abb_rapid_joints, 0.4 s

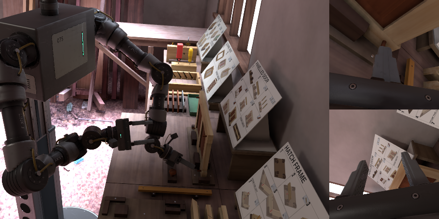R joints 35 33 -95 122 63 -22 -101, 501 -69 339, 87 48 10, 30 -36 -88, 56. L joints 63 7 -136 70 -10 -74 7, 622 160 57, 88 20 -43, 43 -73 53, 0. Torso joints 911. Base. Camera 878 -1045 1015, -28 83 -49, 93 36 7
T_ROB_R: MoveAbsJ [34.6,32.8,-94.6,122.3,62.8,-21.8,-101.0], vmax, fine, tool0;
T_ROB_R: g_MoveTo 56.5;
T_ROB_L: MoveAbsJ [63.0,7.2,-135.8,70.5,-9.7,-74.0,7.2], vmax, fine, tool0;
T_ROB_L: g_MoveTo 0.0;
Set_torso [910.8];
Set_base [0.0,0.0,0.0];

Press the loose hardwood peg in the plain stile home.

T_ROB_R: MoveAbsJ [34.6,32.8,-94.6,122.3,62.8,-21.7,-101.0], vmax, fine, tool0;
T_ROB_L: MoveAbsJ [63.4,6.2,-140.7,69.5,-4.8,-73.5,10.0], vmax, fine, tool0;
Set_base [0.1,0.0,0.0];
